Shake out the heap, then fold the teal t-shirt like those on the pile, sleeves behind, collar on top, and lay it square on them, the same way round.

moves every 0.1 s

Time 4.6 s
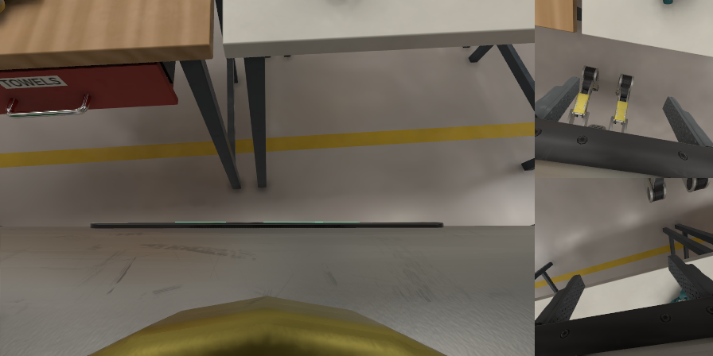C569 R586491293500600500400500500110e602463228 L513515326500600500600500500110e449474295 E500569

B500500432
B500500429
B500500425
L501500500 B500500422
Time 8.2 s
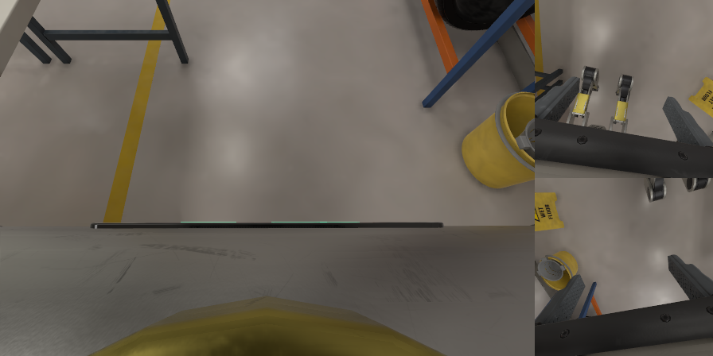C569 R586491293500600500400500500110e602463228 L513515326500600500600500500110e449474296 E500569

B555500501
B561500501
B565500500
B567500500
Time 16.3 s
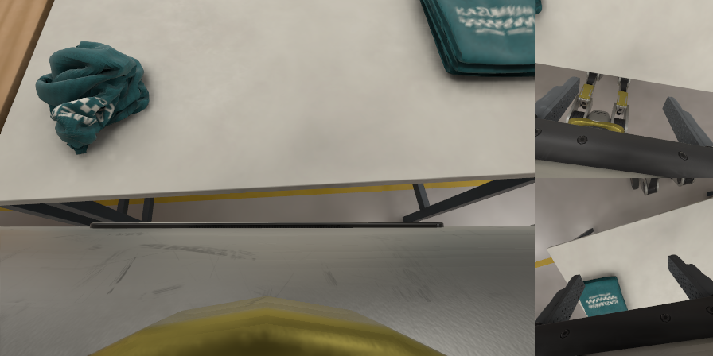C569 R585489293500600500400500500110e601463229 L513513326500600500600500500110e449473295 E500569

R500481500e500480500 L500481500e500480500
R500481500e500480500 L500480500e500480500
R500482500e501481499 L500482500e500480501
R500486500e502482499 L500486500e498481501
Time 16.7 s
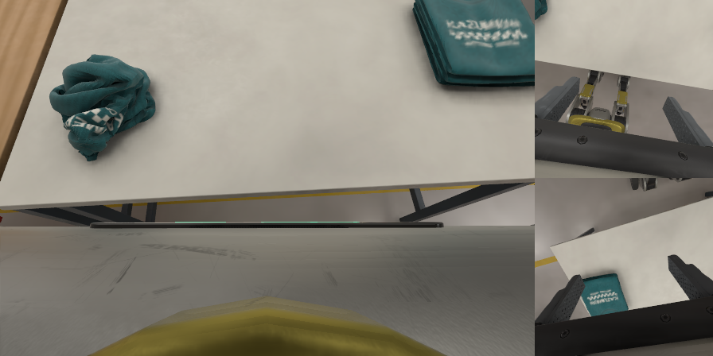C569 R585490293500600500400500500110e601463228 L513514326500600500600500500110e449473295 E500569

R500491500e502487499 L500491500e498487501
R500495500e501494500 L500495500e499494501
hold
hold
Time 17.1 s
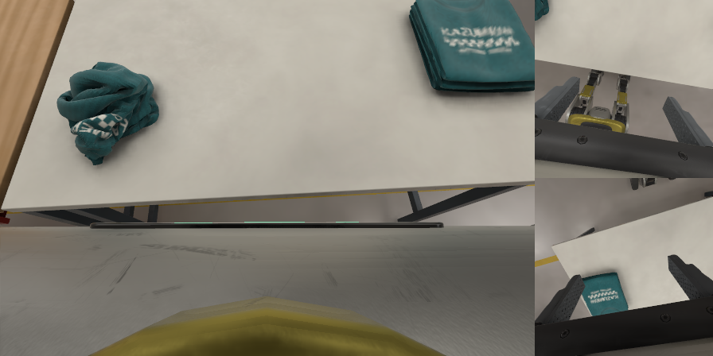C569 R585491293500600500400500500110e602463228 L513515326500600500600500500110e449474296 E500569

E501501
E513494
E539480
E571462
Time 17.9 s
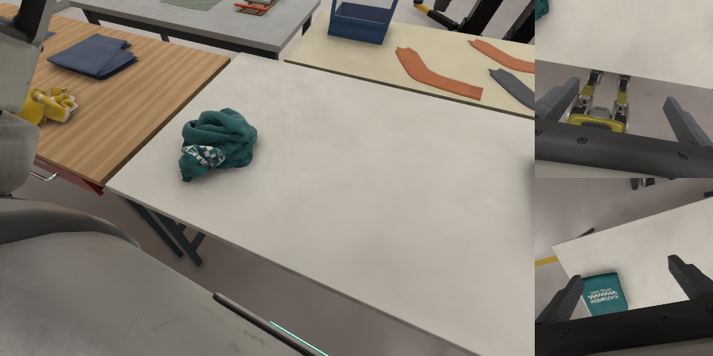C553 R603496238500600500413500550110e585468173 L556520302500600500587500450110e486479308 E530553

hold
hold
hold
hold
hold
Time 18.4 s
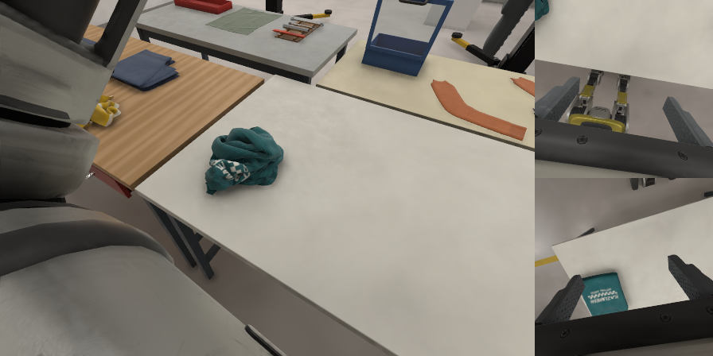C550 R603497228500600500418500558110e579469165 L562521296500600500582500443110e492479308 E535550

hold
L497501502
L483508509
R500500500 L468516518
L460519523500499500500e459503525
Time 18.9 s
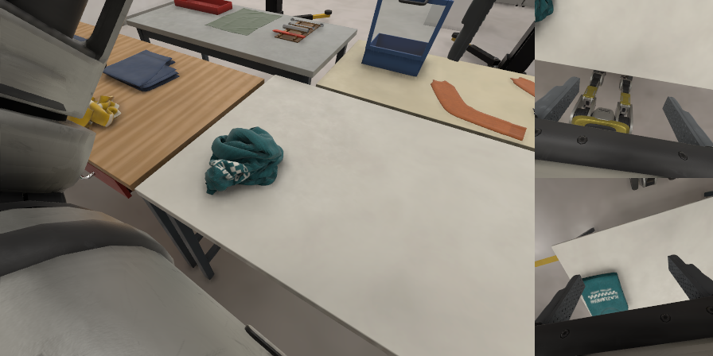C550 R603497228500600500418500558110e579469166 L555524300500600500582500443110e485480314 E535550

L460519522500499500496
L462518520
L463519520
L463520521500499501500e462510514
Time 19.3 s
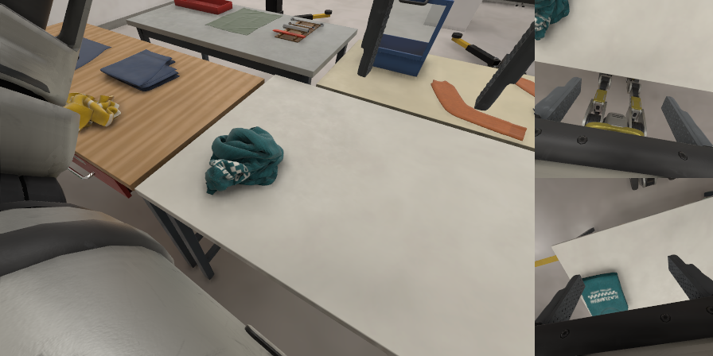C550 R603497228500600500418500558110e579469165 L538533310501600500582500443106e467484323 E535550

L464520520e463510511
L465519519
L466519518500500500497
L467519518500499500500
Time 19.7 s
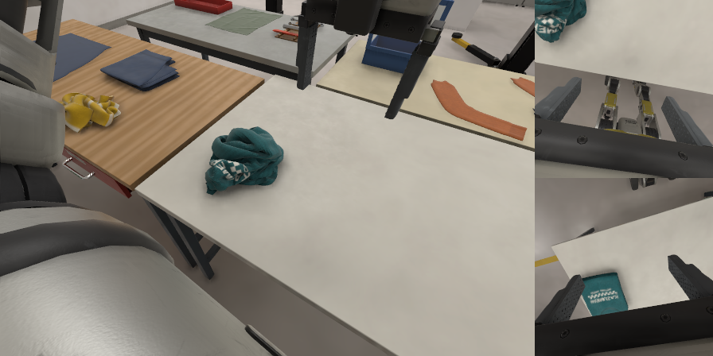C550 R603497228500600500418500558110e579469165 L523541318501600500583500444104e451489328 E535550

L468520518500499501497
L470520517
L471520517e470515500
L471520516500499500500e470514498
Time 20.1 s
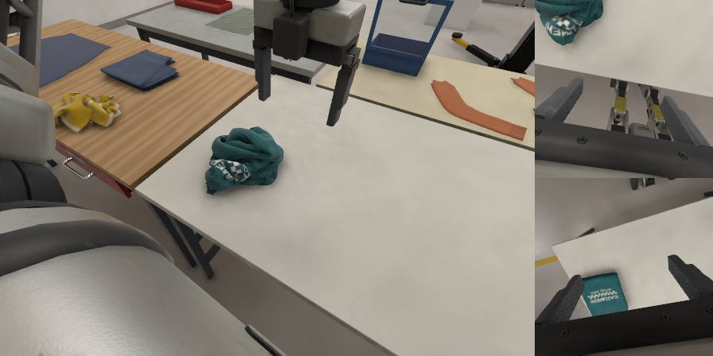C550 R603497228500600500418500558110e579469165 L510550326500600500583500445101e438497329 E535550

L472520515
L473520514
L475520514500499501496
L476520514
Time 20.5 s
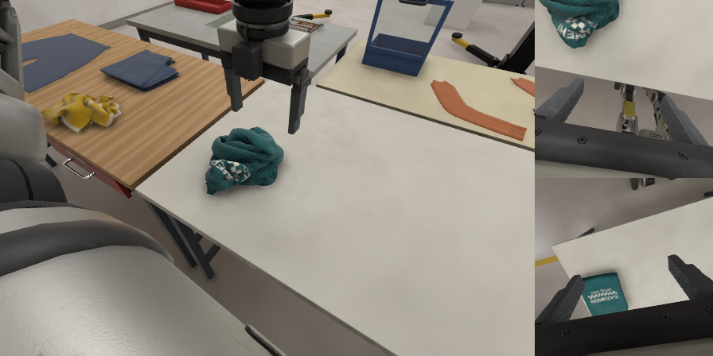C550 R603497228500600500418500558110e579469165 L498559332500600500584500446097e426505328 E535550

L477520514
L478520512
L480520511500499500500
L482521511
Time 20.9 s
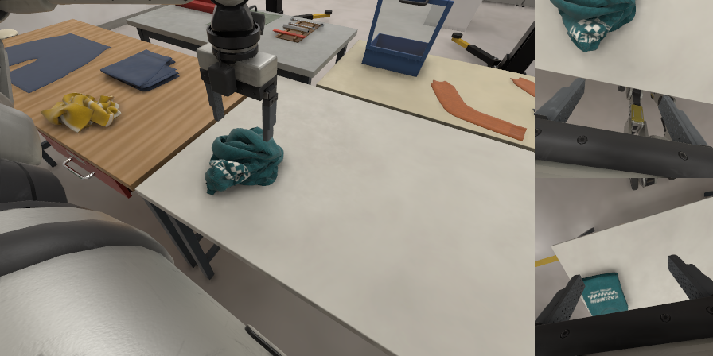C550 R603497228500600500418500558110e579469165 L488568337500600500585500447097e417512325 E535550

L483521511500499500496
L483520510
L484520510
L485521509
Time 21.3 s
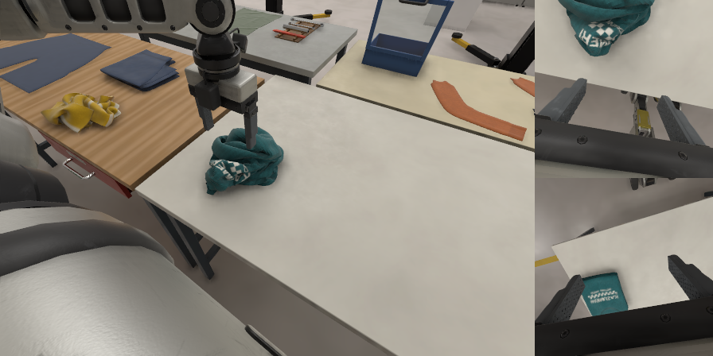C550 R603497228500600500418500558110e579469165 L481577342500600499585500447093e412518323 E535550

L485521509
L485521509
L486521508500500500497
L487521508
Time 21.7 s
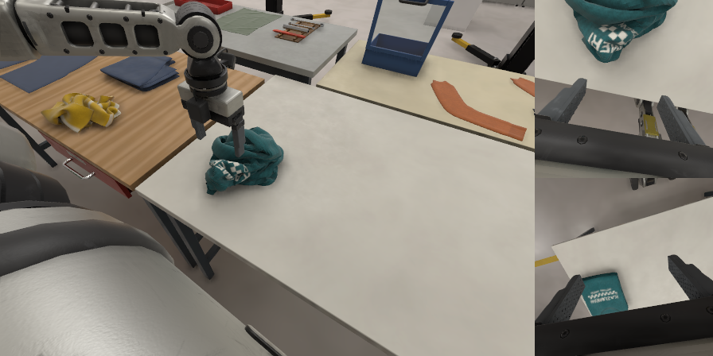C550 R603497228500600500418500558110e579469165 L475587346500600499585500447090e408522320 E535550

L488521508
L488521507
L488521507501500500497
L489521506
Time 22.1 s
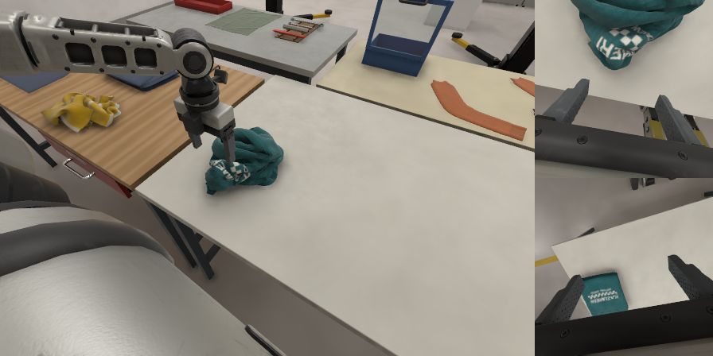C550 R603497228500600500418500558110e579469165 L469596349500600500585500447087e406524319 E535550

L491521506500500500500
L492522505
L493522505
L494521505
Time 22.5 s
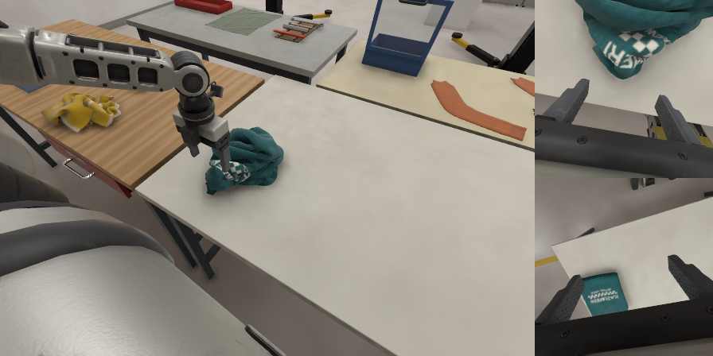C550 R603497228500600500418500558110e579469165 L466605351500600500585500447087e406526319 E535550

L495520504500500500497
L497513502
hold
hold
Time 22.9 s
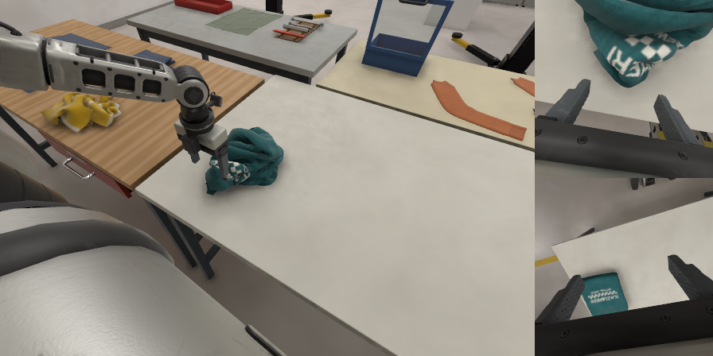C550 R603497228500600500418500558110e579469165 L464611352500600499585500447084e407527320 E535550

hold
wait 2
L500514501500500500503
L499528502500500500504e508507506
L499532502e509509506
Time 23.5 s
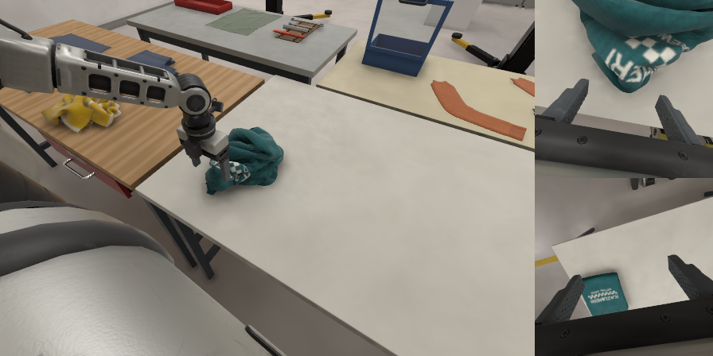C550 R603497228500600500418500558110e579469166 L464616353500600499585500447088e409527322 E535550

L500528501
L500524501
L499521500
L500519500e506510503
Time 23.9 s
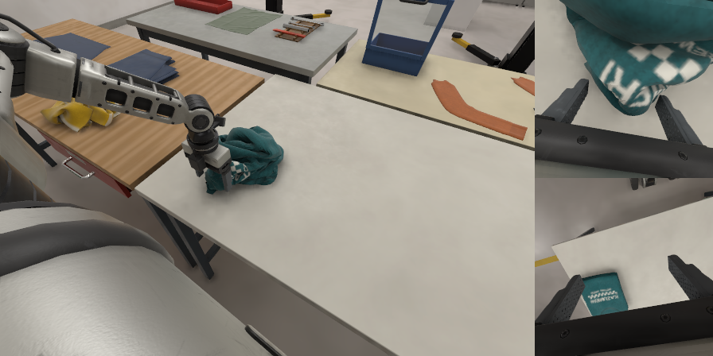C550 R603496228500600500418500558110e579469166 L464627353500600499585500447088e413530324 E535550

L500517500
L499514500
L500511500
L500506500
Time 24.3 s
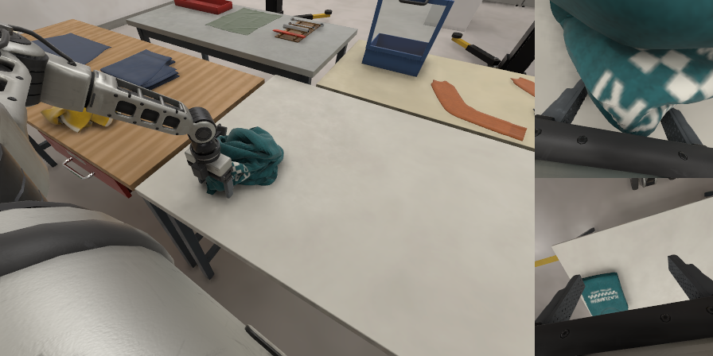C550 R603497228500600500418500558110e579469165 L464634353500600499585500447088e415534326 E535550

L500502500
hold
hold
L500500500500500500482
hold
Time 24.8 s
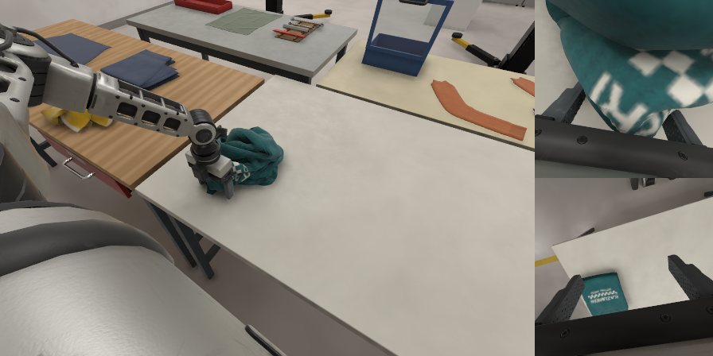C550 R603497228500600500418500558110e579469165 L464635353500600500585500447074e416534326 E535550

hold
hold
L500500500500500500490
L500500500500500500490
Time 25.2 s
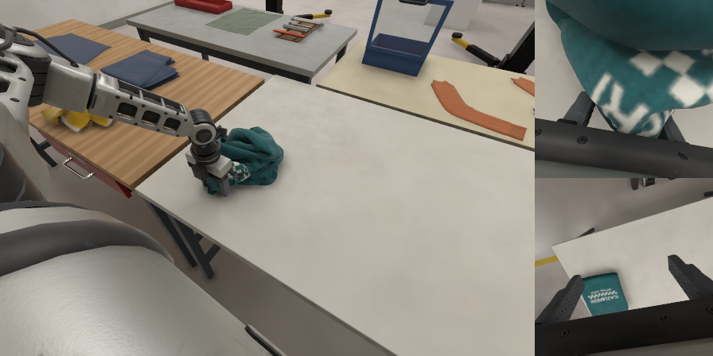C550 R603497228500600500418500558110e579469165 L464635353500600500585500447060e416534326 E535550

L500500500500500500490
hold
hold
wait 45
L500500500500500500490
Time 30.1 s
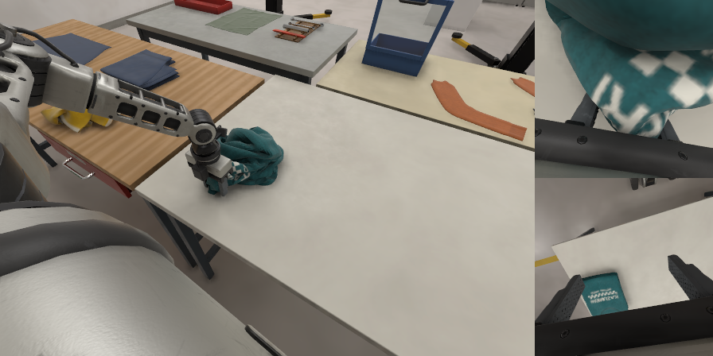C550 R603497228500600500418500558110e579469165 L464635353500600500585500447048e416534326 E535550

L500500500500500500490
L500500500500500500490
hold
L500500500500500500497
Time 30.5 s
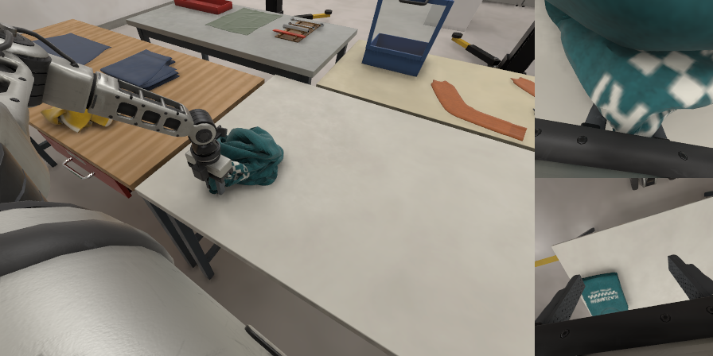C550 R603497228500600500418500558110e579469165 L464635353500600500585500447028e416534326 E535550

hold
L500500500500500500490
L500500500500500500490
L500500500500500500491
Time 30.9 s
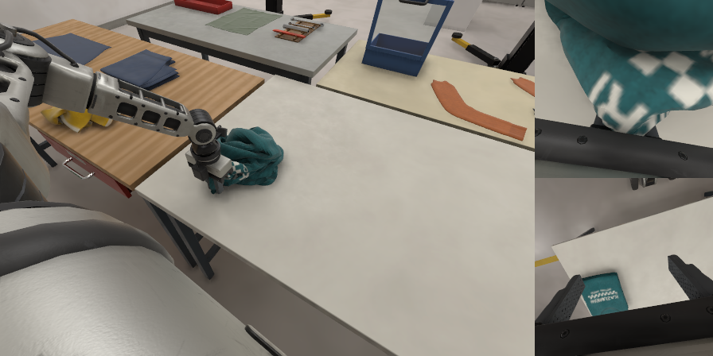C550 R603497228500600500418500558110e579469165 L464635353500600500585500447019e416534326 E535550

hold
hold
hold
L500500500500500500494
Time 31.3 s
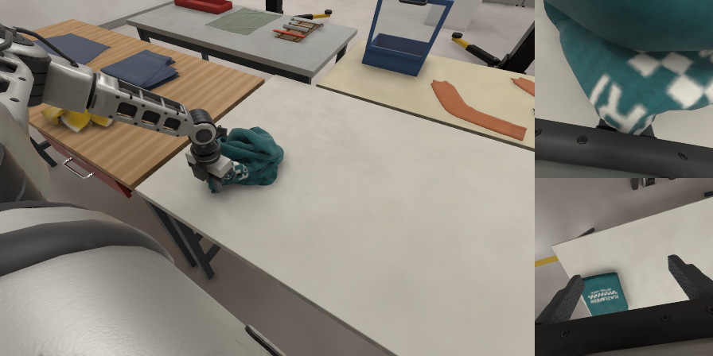C550 R603497228500600500418500558110e579469165 L464635353500600500585500447008e416534326 E535550

L500500500500500500494
hold
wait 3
L501483501501500499500
L502465502501500497500
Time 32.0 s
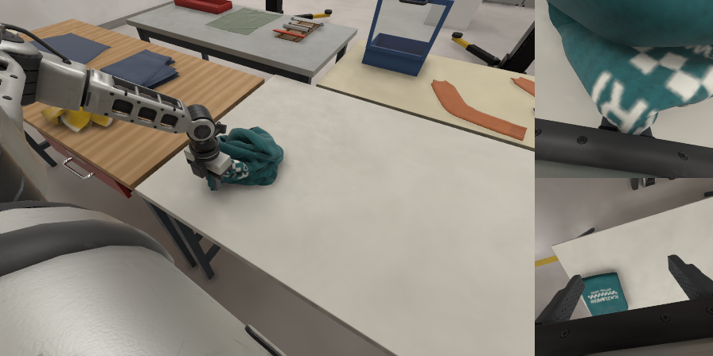C550 R603497228500600500418500558110e579469165 L464629353501600500585499447008e414533325 E535550

L504457502500500496500
L505458501500500497500
L506458501500500497500
L506458501500500497500
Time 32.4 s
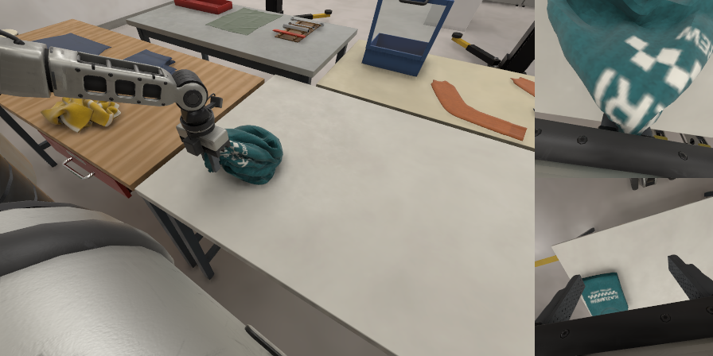C550 R603497228500600500418500558110e579469165 L466611354506600501585495447008e407529319 E535550

L507458500501500497500
L508457500501500497500
L509457501500500497500
L510457501500500497500
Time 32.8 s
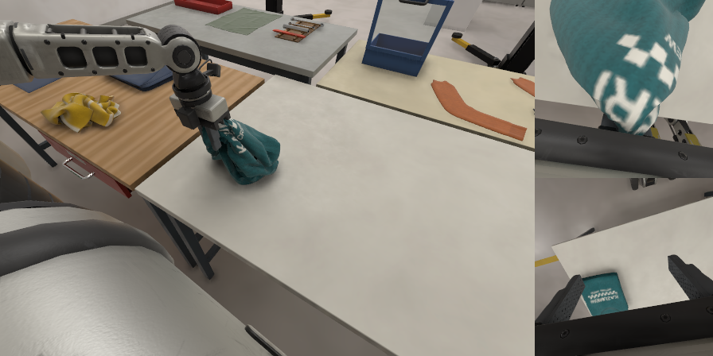C550 R603497228500600500418500558110e579469165 L470592354510599502584492447008e403527316 E535550

L510457500500500497500
L510457500500500496500
L511457500500500495500
L512457500501500495500
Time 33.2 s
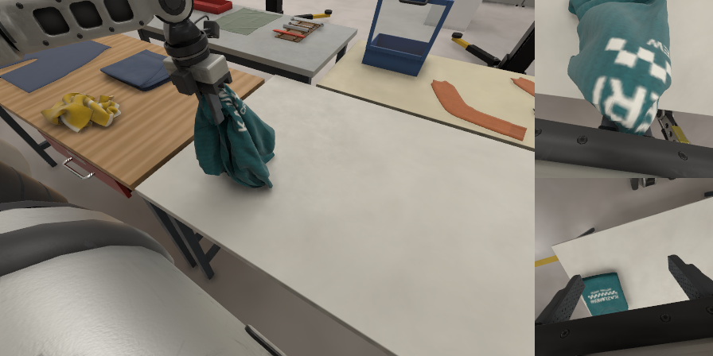C550 R603497228500600500418500558110e579469165 L474573354517599502584487447008e403525316 E535550

L514455500501500493500
L517454499500500491500e504490502
L520453498500500490500e505489504
L523453498501500489500e507488505
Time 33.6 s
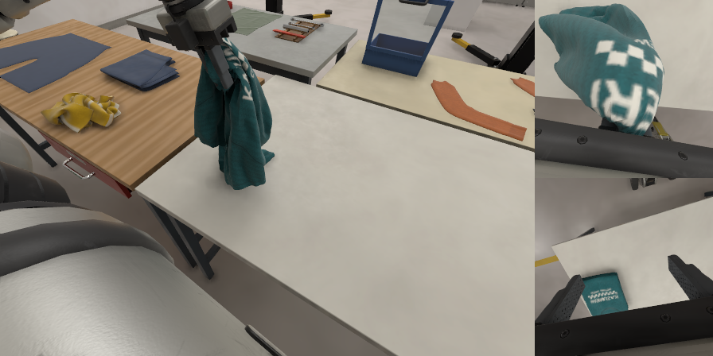C550 R603497228500600500418500558110e579469165 L482553354529596503581477447008e405521318 E535550

L525453497501500489500
L526452496500500490500
L527452496500500490500
L529452496501500489500
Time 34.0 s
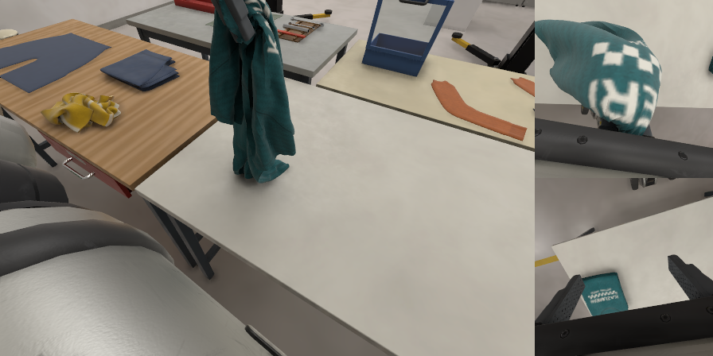C550 R603497228500600500418500558110e579469165 L494532352543590504577465447008e410515321 E535550

L530452495501500489500
L530453495501500490500
L529454496501500490500e518480506
L529455495500500489500e517480504
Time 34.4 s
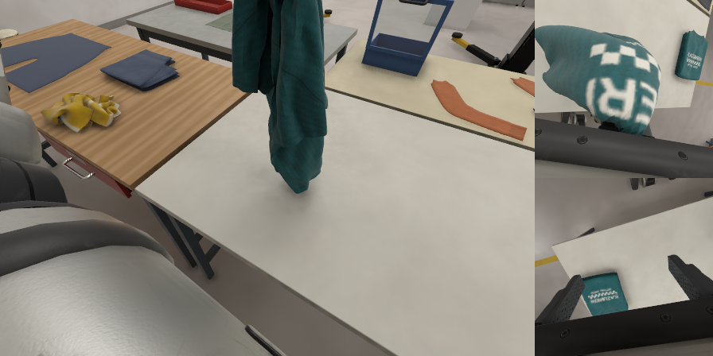C550 R603497228500600500418500558110e579469165 L506512350556583505571455446008e418508325 E535550

L529456495500500489500
L528458496501500489500
L527460496501500490500
L526461496501500490500
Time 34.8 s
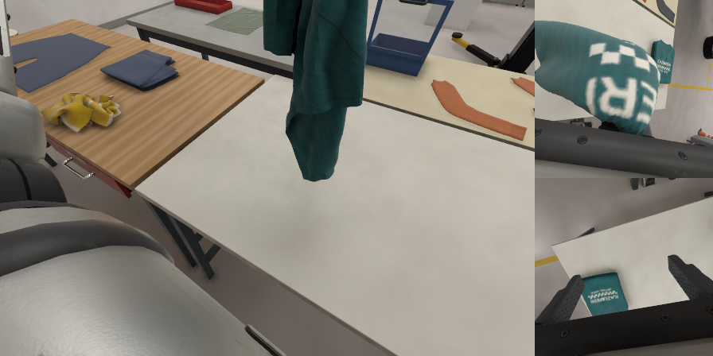C550 R603497228500600500418500558110e579469165 L518494348568573505564445446008e427500327 E535550

L525462496501500490500
L525463496501500490500e517484499
L525463496501501490500e517484498
L525464496501501490500
